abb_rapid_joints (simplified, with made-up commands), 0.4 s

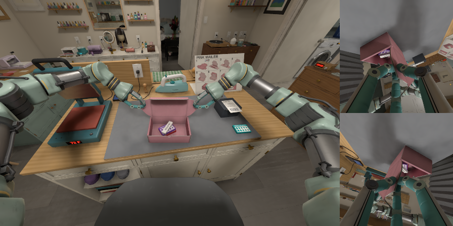R joints 81 41 -72 76 -88 92 6, 574 -146 1025, -4 71 -70, -100 1 7, 0, tips 0 -8 145, 6 4 145, -4 4 146. L joints 99 39 -106 75 -59 76 0, 577 133 1026, -6 -70 -71, 100 -1 -7, 0, tips 0 8 146, 5 -4 145, -5 -4 145. Torso joints 363. Base. Head -1 43. Camera 110 -1 1402, 73 -1 -69, -2 -100 0
T_ROB_R: MoveAbsJ [81.0,41.3,-71.7,75.8,-88.0,92.4,6.2], v10, fine, tool0;
T_ROB_R: g_MoveTo 0.0;
T_ROB_R: Set_thumb [0.0,-8.1,145.5];
T_ROB_R: Set_index [6.0,4.4,145.1];
T_ROB_R: Set_middle [-3.7,4.3,145.9];
T_ROB_L: MoveAbsJ [99.3,39.5,-105.7,74.5,-58.6,76.0,-0.2], v10, fine, tool0;
T_ROB_L: g_MoveTo 0.0;
T_ROB_L: Set_thumb [0.0,8.2,145.6];
T_ROB_L: Set_index [4.7,-4.2,145.4];
T_ROB_L: Set_middle [-5.0,-4.2,145.4];
Set_torso [362.8];
Set_base [0.0,0.0,0.0];
Set_head [-0.9,43.0];

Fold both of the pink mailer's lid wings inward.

T_ROB_R: MoveAbsJ [81.1,41.0,-71.8,75.2,-88.0,92.7,5.8], v10, fine, tool0;
T_ROB_R: g_MoveTo 42.8;
T_ROB_R: Set_thumb [0.0,22.1,122.7];
T_ROB_R: Set_index [-26.9,-15.8,111.1];
T_ROB_R: Set_middle [30.9,-17.6,107.6];
T_ROB_L: MoveAbsJ [99.2,39.3,-105.7,73.7,-58.7,76.4,-0.7], v10, fine, tool0;
T_ROB_L: g_MoveTo 43.7;
T_ROB_L: Set_thumb [0.0,-21.4,123.0];
T_ROB_L: Set_index [-29.8,17.3,108.7];
T_ROB_L: Set_middle [28.7,16.9,110.2];
Set_base [0.0,0.1,0.0];
Set_head [-1.1,42.9];
